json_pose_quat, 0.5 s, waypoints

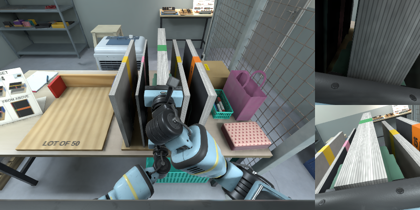R 521 -18 406, 100 -1 4, -1 -100 -1, 40. L 530 -15 118, 100 -1 3, -1 -100 -1, 40. Base. Head 0 45. Camera 116 0 673, 71 0 -71, 0 -100 0
{"right": {"position": [0.521, -0.018, 0.406], "rotation": [0.001, -0.693, 0.006, -0.721], "gripper": 0.040}, "left": {"position": [0.530, -0.015, 0.118], "rotation": [0.001, -0.697, 0.006, -0.717], "gripper": 0.040}, "base": [0.000, 0.000, 0.000], "head": [0.001, 0.780]}

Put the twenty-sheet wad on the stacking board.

{"right": {"position": [0.477, -0.015, 0.596], "rotation": [0.003, -0.647, 0.001, -0.762], "gripper": 0.000}, "left": {"position": [0.543, -0.015, 0.329], "rotation": [-0.002, -0.650, 0.003, -0.760], "gripper": 0.001}, "head": [-0.001, 0.780]}
